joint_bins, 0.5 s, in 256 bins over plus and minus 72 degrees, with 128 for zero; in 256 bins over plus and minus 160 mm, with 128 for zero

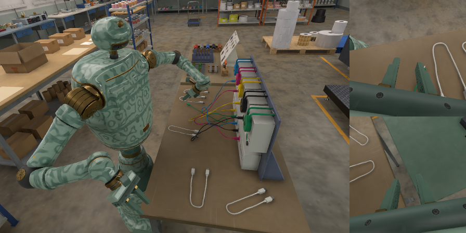R joints -28 48 26 139 64 -82 46, 369 -397 1022, 67 0 -75, 1 -100 1, 32. L joints 23 77 -44 111 143 -148 -101, 203 452 958, -66 14 -73, 21 98 -1, 32. Torso joints 409. Base. Camera 652 -685 1674, -35 73 -58, 92 40 -5

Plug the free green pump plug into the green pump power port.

128 128 128 128 128 128 128 74 116 121 130 118 88 140 87 74 128 128 128 128
